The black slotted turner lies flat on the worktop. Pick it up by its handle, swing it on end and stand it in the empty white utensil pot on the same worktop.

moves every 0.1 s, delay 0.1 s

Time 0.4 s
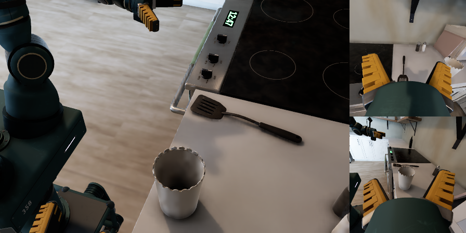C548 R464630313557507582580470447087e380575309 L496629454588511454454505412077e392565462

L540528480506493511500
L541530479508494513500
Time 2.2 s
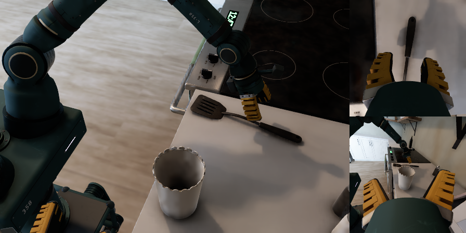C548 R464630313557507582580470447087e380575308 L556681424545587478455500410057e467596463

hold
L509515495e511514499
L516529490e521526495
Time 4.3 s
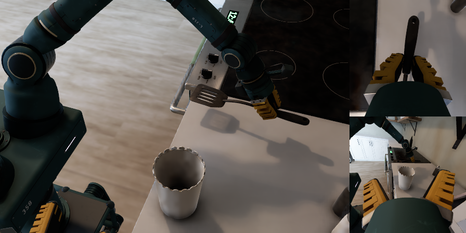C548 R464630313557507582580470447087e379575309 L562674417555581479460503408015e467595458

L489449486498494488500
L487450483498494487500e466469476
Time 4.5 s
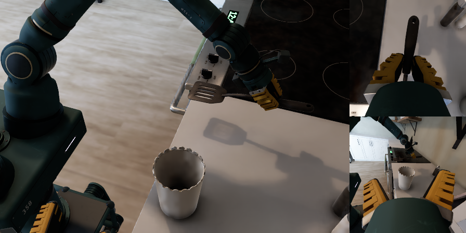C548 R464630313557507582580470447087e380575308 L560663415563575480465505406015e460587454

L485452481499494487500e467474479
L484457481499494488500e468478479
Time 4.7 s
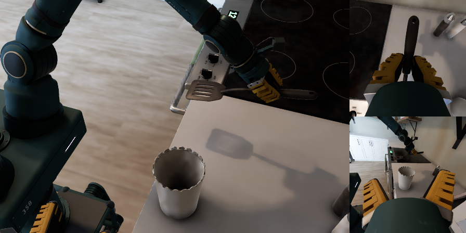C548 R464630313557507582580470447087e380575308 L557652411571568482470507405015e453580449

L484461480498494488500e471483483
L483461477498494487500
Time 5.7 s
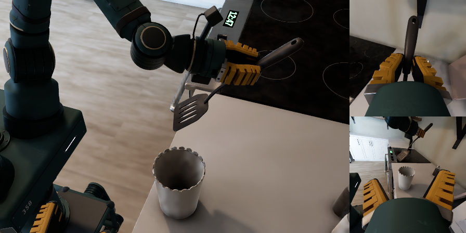C548 R464630313557507582580470447087e380575309 L533610381598519501500507400015e431568437

L473486467498492483500
L477491471497492484500
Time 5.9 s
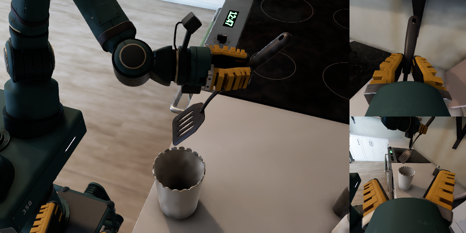C548 R464630313557507582580470447087e379575309 L527606374600507507507505400015e431568431

L482495477498494487500
L489498487499496492500e497503479
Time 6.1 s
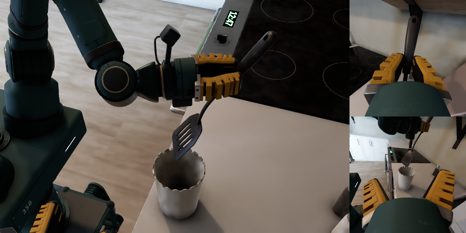C548 R464630313557507582580470447087e379575309 L520603366599492514514501401015e431570421

L496499496
hold
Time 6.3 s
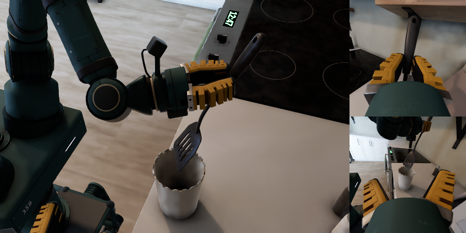C548 R464630312557507582580470447087e380575309 L519603364598488516516500401015e430570419

L501501501500500500500
hold
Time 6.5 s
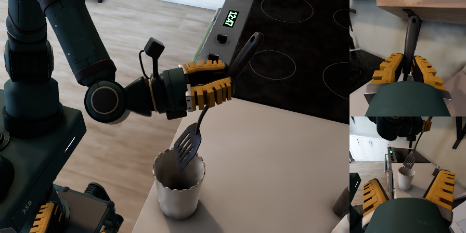C548 R464630313557507582580470447087e380575308 L518603364598488516517500401015e430570418

L500500500
L501506500
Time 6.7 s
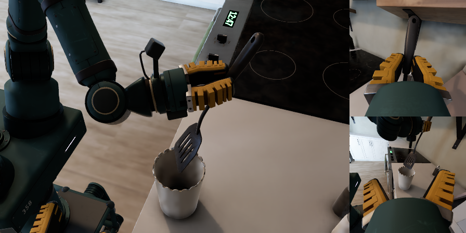C548 R464630312557507582580470447087e380575308 L519603364598487516517500401015e430570418

L502517499
L503529499500500501500
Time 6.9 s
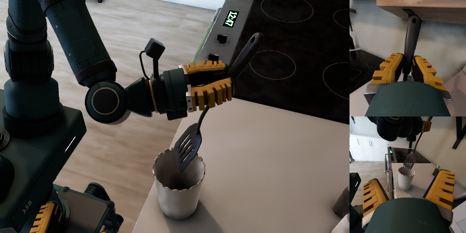C548 R464630313557507582580470447087e380575308 L519604364598488516517500401015e430570418

L503538500
L502542501500500501500
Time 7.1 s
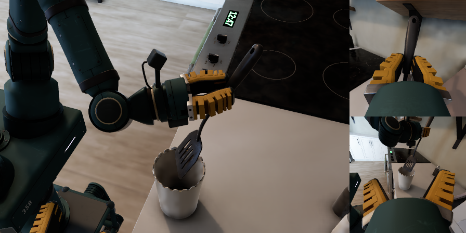C548 R464630313557507582580470447087e380575308 L519610363598488517517500401015e432572415

L502544501500499502500
L501545501499499502500
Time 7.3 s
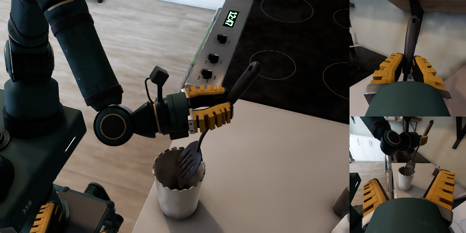C548 R464630313557507582580470447087e380575308 L520620364598488516517500401015e435574412

L500545501499500502500
L499540501499500502500e508514481
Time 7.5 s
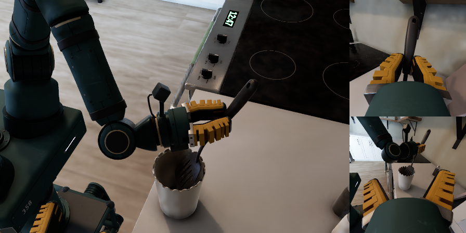C548 R464630313557507582580470447087e380575308 L520630364598490517517499402015e438577407

L499533501499500502500
L500523500500500502500
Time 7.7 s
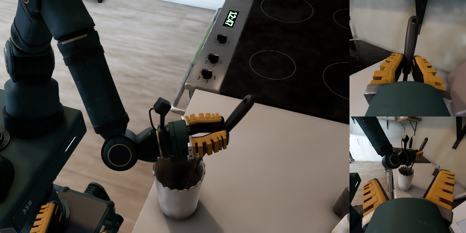C548 R464630313557507582580470447087e380575309 L520639364598491517517499402015e440581403

L501515501
L500508501
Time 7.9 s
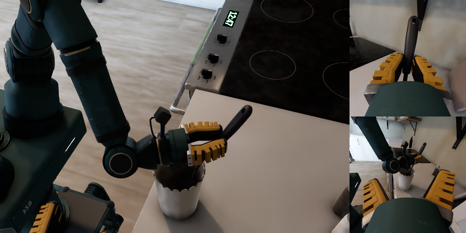C548 R464630312557507582580470447087e379575309 L520644364598492517517499402015e441583400

L500503500
hold
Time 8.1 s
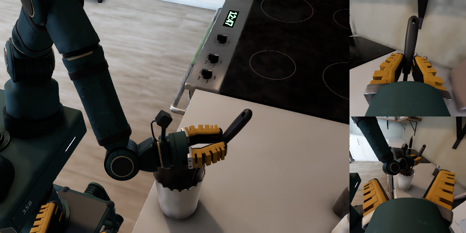C548 R464630313557507582580470447087e379575309 L520646364598493517517499402015e442584399

hold
hold
L499500500500500500524
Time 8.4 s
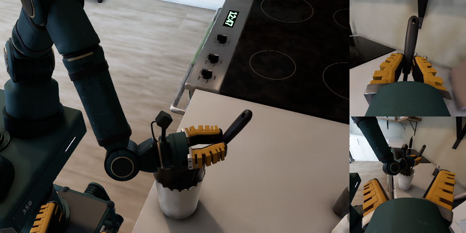C548 R464630313557507582580470447087e379575309 L520646364598493517517499402015e442584399

hold
hold
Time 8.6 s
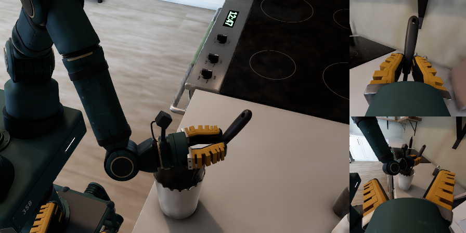C548 R464630313557507582580470447087e379575309 L520646364598493517517499402015e442584399

hold
hold
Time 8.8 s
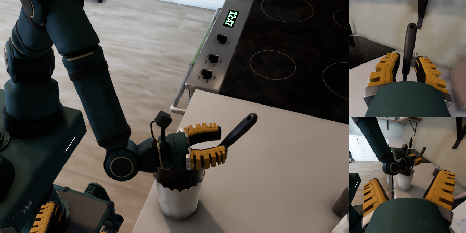C548 R464630313557507582580470447087e379575309 L520646364598493517517499402033e442584399

hold
L493496498500500500540
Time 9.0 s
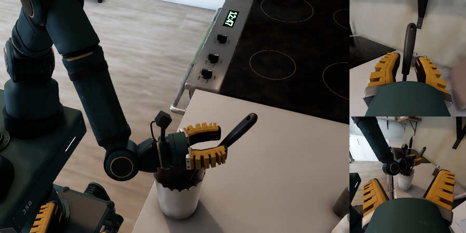C548 R464630313557507582580470447087e379575309 L520646364598493517517499402033e442584399

L480489496500500500540
L467482495500500500536
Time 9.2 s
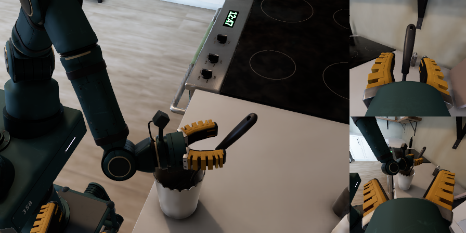C548 R464630313557507582580470447087e379575309 L517645364598493517517499402063e441583399

L458478493
L457477493
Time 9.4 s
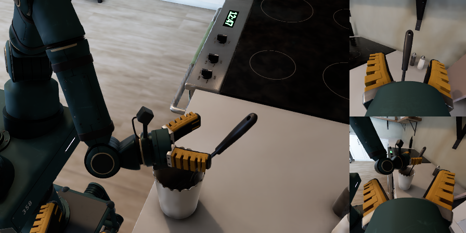C548 R464630313557507582580470447087e380575309 L509641362598493517517499401074e437580401

L460479493
L472486495
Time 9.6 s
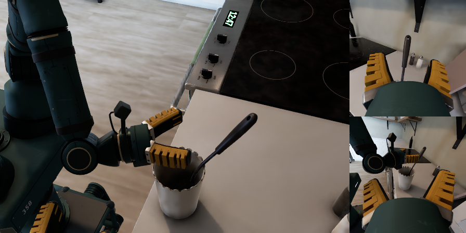C548 R464630313557507582580470447087e380575309 L500636361598493517517499401074e432576404

L488494498
hold
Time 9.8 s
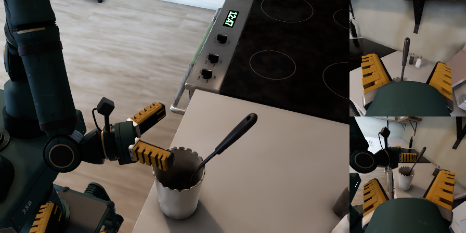C548 R464630313557507582580470447087e380575309 L494633360598493517517499401087e429574405

hold
hold
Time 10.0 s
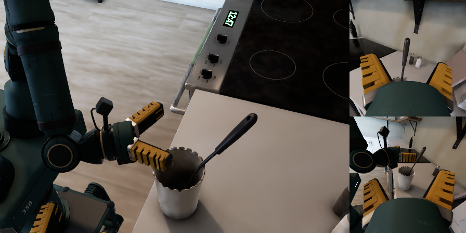C548 R464630313557507582580470447087e379575309 L495633360598493517517499401087e428574405

hold
hold
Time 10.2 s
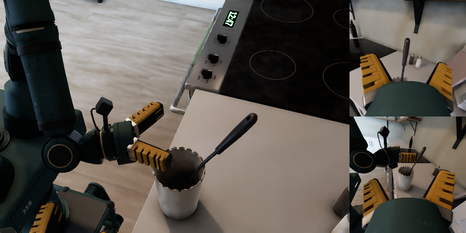C548 R464630313557507582580470447087e379575309 L495633360598493517517499402087e428574405

hold
hold
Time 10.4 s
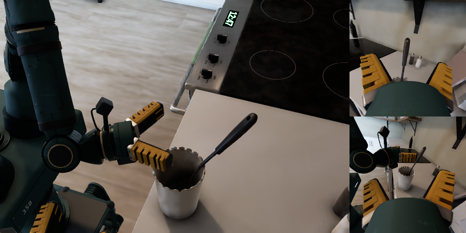C548 R464630313557507582580470447087e379575309 L495633360598493517517499402087e428574405

hold
hold
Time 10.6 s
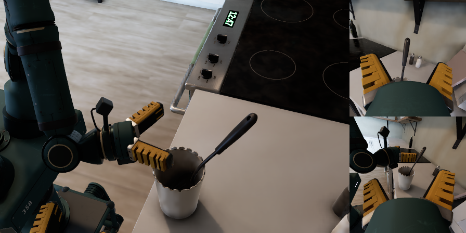C548 R464630313557507582580470447087e379575309 L495633360598493517517499402087e428574405

done
